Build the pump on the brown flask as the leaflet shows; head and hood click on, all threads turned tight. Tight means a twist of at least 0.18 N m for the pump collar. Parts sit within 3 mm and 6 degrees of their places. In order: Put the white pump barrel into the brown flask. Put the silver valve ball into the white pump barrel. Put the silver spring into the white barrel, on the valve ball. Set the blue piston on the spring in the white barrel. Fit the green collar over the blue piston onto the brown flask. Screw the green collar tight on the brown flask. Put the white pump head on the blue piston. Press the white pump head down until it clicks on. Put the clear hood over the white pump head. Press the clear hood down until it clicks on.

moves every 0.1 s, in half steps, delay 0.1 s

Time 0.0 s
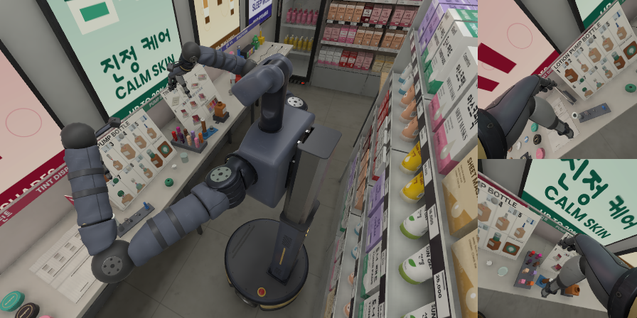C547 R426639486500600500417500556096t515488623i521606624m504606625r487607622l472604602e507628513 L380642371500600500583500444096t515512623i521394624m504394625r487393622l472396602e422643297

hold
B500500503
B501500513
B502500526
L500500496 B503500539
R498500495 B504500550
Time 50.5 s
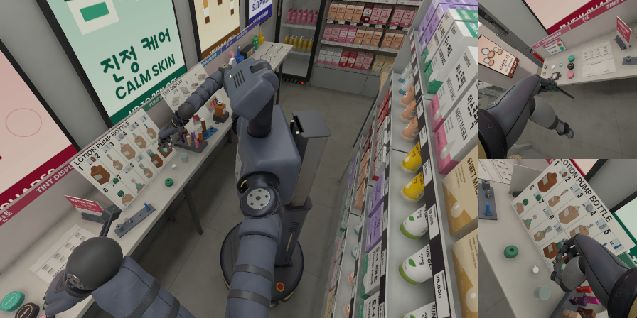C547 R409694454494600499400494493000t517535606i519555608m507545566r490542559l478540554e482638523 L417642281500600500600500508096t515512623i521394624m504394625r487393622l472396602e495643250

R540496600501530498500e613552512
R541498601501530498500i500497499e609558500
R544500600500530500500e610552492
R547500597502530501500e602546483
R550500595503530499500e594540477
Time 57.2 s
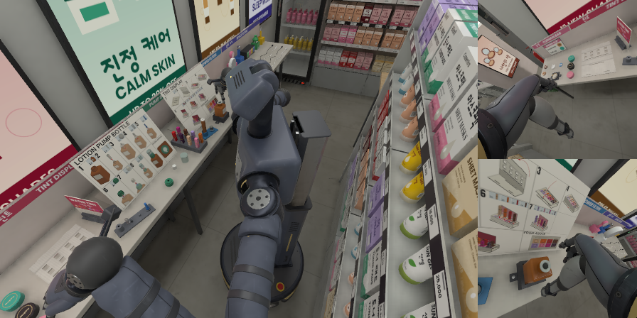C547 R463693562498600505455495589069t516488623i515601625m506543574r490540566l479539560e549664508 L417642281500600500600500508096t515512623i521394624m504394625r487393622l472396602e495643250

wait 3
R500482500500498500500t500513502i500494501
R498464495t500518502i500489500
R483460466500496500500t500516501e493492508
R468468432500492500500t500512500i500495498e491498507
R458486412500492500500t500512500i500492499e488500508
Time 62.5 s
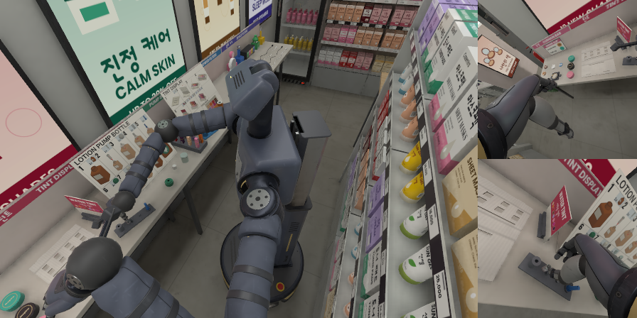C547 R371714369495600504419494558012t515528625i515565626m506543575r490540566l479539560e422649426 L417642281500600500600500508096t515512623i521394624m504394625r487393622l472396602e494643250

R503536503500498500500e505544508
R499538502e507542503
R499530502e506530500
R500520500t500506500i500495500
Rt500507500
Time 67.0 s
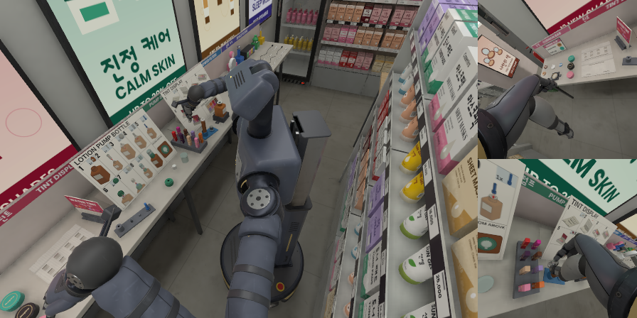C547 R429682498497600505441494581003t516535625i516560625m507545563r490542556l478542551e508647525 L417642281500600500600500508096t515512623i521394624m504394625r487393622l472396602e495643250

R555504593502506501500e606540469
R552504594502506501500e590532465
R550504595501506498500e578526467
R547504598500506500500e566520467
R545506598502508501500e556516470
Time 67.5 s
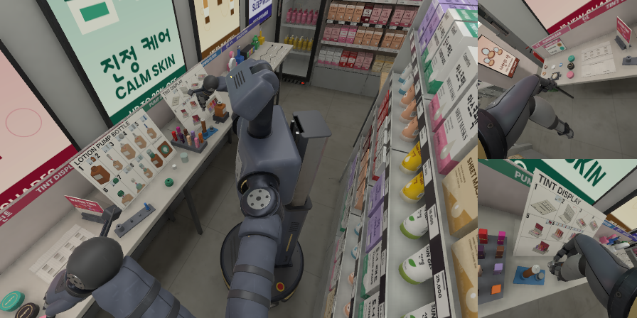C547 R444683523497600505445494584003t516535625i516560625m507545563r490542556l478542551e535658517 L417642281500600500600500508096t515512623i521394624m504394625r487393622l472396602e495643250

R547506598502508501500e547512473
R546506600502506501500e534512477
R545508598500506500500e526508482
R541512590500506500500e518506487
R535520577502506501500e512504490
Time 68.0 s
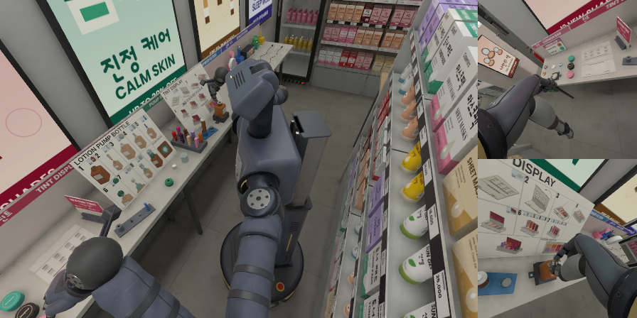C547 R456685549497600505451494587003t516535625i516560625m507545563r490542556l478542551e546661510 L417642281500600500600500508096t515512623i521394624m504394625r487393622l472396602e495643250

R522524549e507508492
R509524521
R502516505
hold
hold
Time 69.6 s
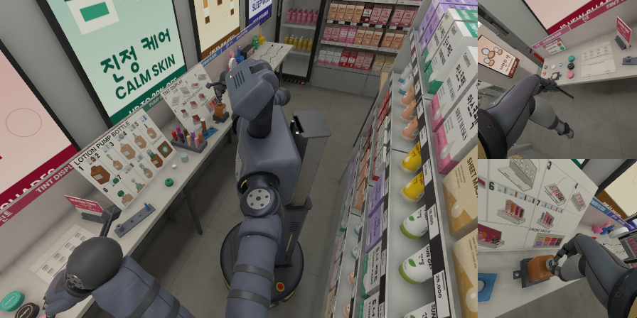C547 R462697560501600505453496588003t516535625i516560625m507545563r490542556l478542551e548662509 L417642281500600500600500508096t515512623i521394624m504394625r487393622l472396602e495643250

hold
hold
hold
R500502500
hold
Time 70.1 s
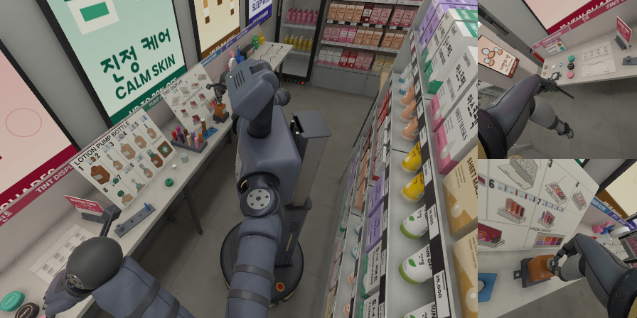C547 R462698560500600505453496588003t516535625i516560625m507545563r490542556l478542551e548663508 L417642281500600500600500508096t515512623i521394624m504394625r487393622l472396602e495643250

hold
R502502501500502500500t500508498i501493499
Rt500503499i500498499
R500502500t500499500i500501500
R500502500500502500500t500498500i500502500
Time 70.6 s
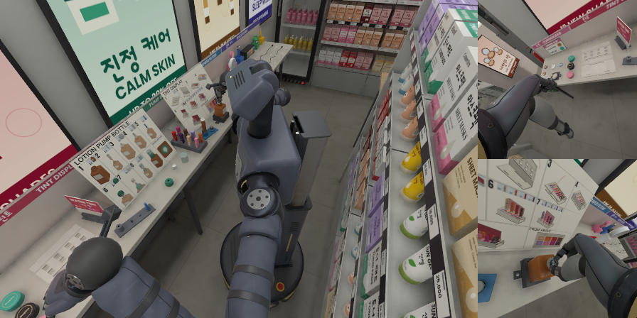C547 R462698560500600505453496588004t515534625i515561626m507545563r490542556l478542551e549663508 L417642281500600500600500508096t515512623i521394624m504394625r487393622l472396602e495643250

Rt500497500i500503500
R500498500t500501500i500500499
R500484500t500497500i499504500
R496464499500498500500t500496500i499502500m500500502r500499501l500499501
R491442484500488500500r501497503l500500503e495488507
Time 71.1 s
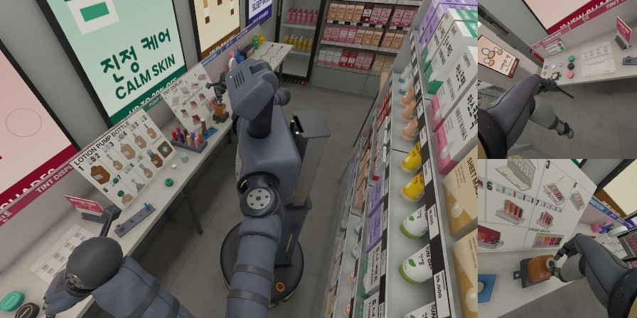C547 R462696560500600505454496589008t515531625i515564625m507545563r490542556l478542551e549662509 L417642281500600500600500508096t515512623i521394624m504394625r487393622l472396602e495643250

R485426465500478500500t500498499m500499507r500499506l500499504e493492506
R476432440500474500500m500499504r500499505l501498506e493492506
R466450419500474500500t500501500m500499507e490490509
R461468409498478499500m500500505r500500502l500500502e489492511
R461480404498482499500m500500505r500500502l500500502e480494514
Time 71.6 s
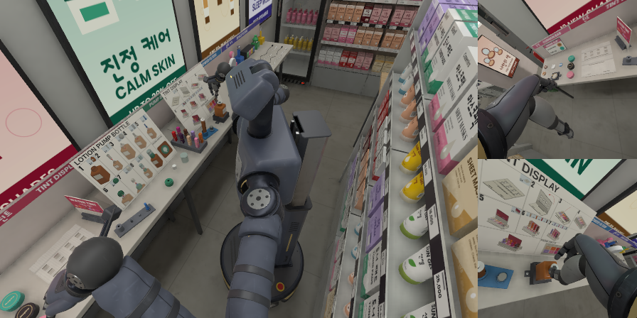C547 R456680546499600505437496578010t515529624i515565625m507543570r490540562l478540558e547660510 L417642281500600500600500508096t515512623i521394624m504394625r487393622l472396602e495643250

R459486404499482502500r500500502e475496514
R461490404497478501500r500500502e475494516
R461492404498472499500r500500502e470492519
R459494404498468499500e464492521
R458496406497466501500e463490520
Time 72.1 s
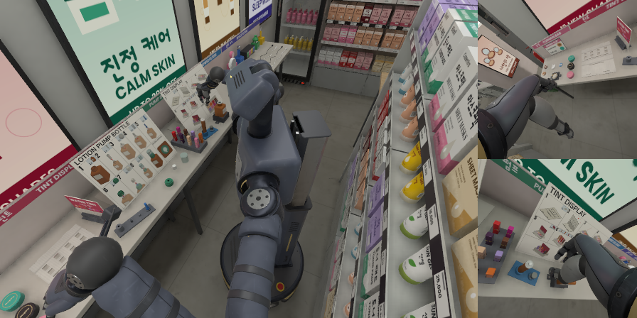C547 R445677520498600504422496563009t515530625i515565625m507543574r490540566l478540559e541658515 L417642281500600500600500508096t515512623i521394624m504394625r487393622l472396602e495643250

R456498407499468502500e453486523
R453500408499470502500e440480524
R450500411498472499500e432476528
R447500412498472499500e420470526
R444500411499474502500e409466521
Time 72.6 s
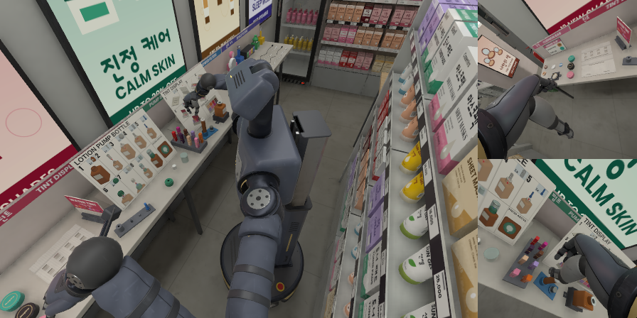C547 R432676495497600503408496539009t515530625i515565625m507543574r490540566l478540559e526653521 L417642281500600500600500508096t515512623i521394624m504394625r487393622l472396602e495643250

R446502405499474502500e402462517
R449500402497474501500e401460512
R455502398497472501500e399464501
R460504395499472502500
R467506394499470502500
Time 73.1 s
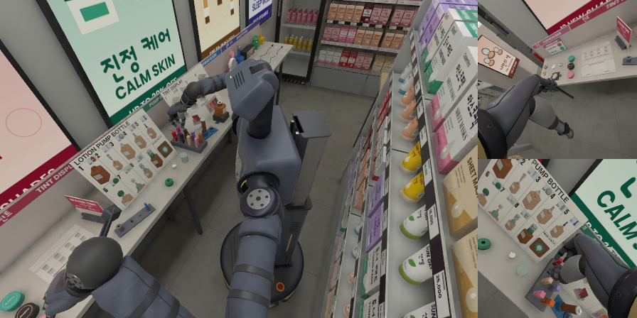C547 R418677469496600502401495515009t515530625i515565625m507543574r490540566l478540559e500643526 L417642281500600500600500508096t515512623i521394624m504394625r487393622l472396602e495643250

R473510394498470499500
R477512395498470499500
R476514397499472502500
R473518400499474502500e405474458
R468520403497476501500e407476451
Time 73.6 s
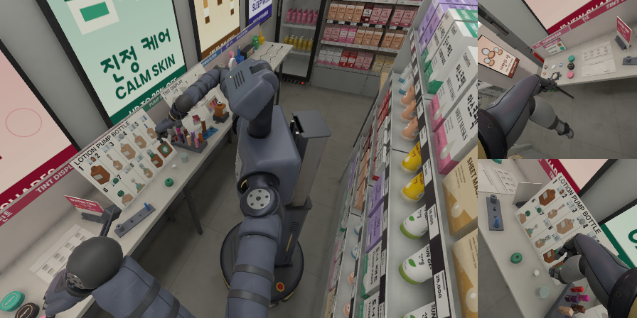C547 R410680441495600500401495488009t515530625i515565625m507543574r490540566l478540559e472635520 L417642281500600500600500508096t515512623i521394624m504394625r487393622l472396602e495643250

R465522406497478501500
R462528407500478500500
R461534409499476502500
R464538408497474501500
R463540409497474501500
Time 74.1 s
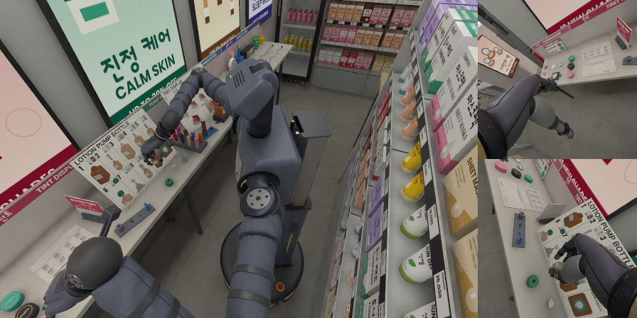C547 R400688416495600499406495467009t515530625i515565625m507543574r490540566l478540559e448632505 L417642281500600500600500508096t515512623i521394624m504394625r487393622l472396602e495643250

R463540411499474502500e440512431
R463542411499474502500e446512428
R464544414499476502500
R469552429497480501500
R476558449497484501500
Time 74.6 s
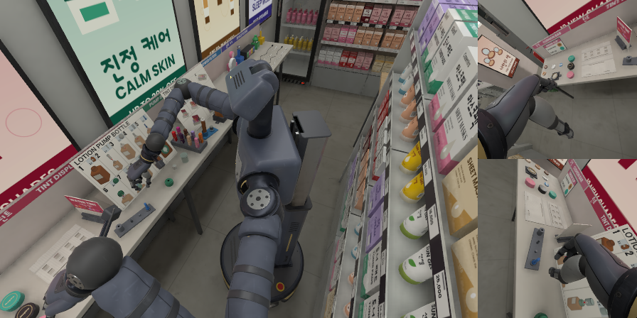C547 R390699392495600497416495446009t515530625i515565625m507543574r490540566l478540559e432636486 L417642281500600500600500508096t515512623i521394624m504394625r487393622l472396602e495643250

R486550474499490502500
R495534492
R500516500
hold
hold
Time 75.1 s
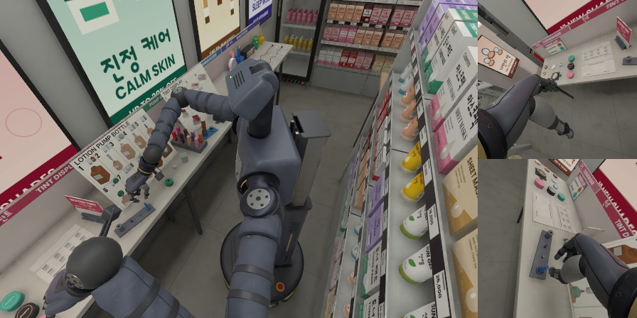C547 R388709386495600497420494441009t515530625i515565625m507543574r490540566l478540559e428643479 L417642281500600500600500508096t515512623i521394624m504394625r487393622l472396602e495643250

R499500502
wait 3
R502514501500498500500i500499500
R503528499
R503538499
R500540500
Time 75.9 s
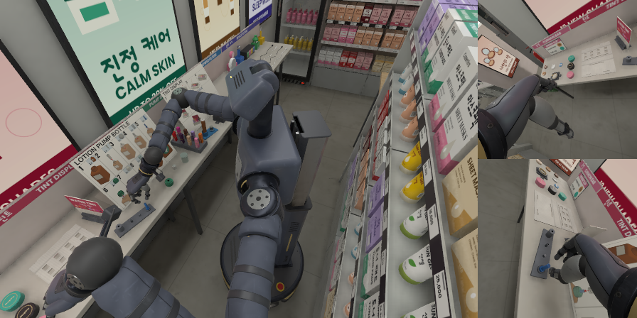C547 R388712386495600497420494440009t515530625i515564625m507543574r490540566l478540559e428645479 L417642281500600500600500508096t515512623i521394624m504394625r487393622l472396602e495643250

R500532500
R502520501t500505500i501496500
R500508500t500506500
Rt500506500i501495500
R500500500t500506499i500496500
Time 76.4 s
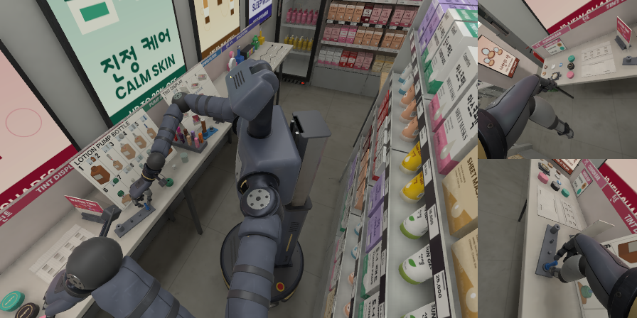C547 R388719386495600497420494440004t515533625i516561625m507543574r490540566l478540559e428649478 L417642281500600500600500508096t515512623i521394624m504394625r487393622l472396602e495643250

R502500501500502500500t500506499i500496500
Rt500502499i500498499
R500500500t500506498i501493498m500500499r500500499l501500499
Rt501511496i502489496m500500497r500500497l501500497
Rt501513496i502488496
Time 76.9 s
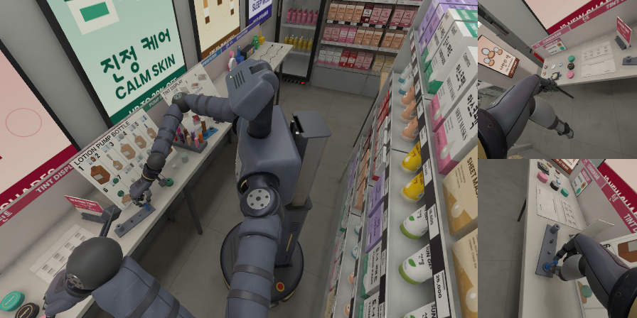C547 R388719386495600497420494441000t515537624i516558625m507543574r490540566l478540559e428649478 L417642281500600500600500508096t515512623i521394624m504394625r487393622l472396602e495643250

Ri502488496m500500497r500500497
Rm500500497r500500497l500500498
R500496500m500500497l500500498
R500482500500502500500m500500497r500500497l501501498
R501464503500504500500t502512496m500500497r500501497l501501498
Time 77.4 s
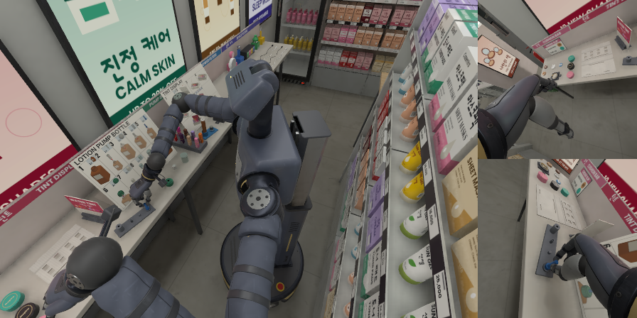C547 R388719386495600497420494441000t515538624i516558625m507544569r490540561l479540555e428649478 L417642281500600500600500508096t515512623i521394624m504394625r487393622l472396602e495643250

R505440515500512500500
R514422531500522500500m500500497r500501498l500500498
R523424553500526500500
R530436573501526498500e535460562
R534442585501526498500m500501498r500501498l500501499e543462567
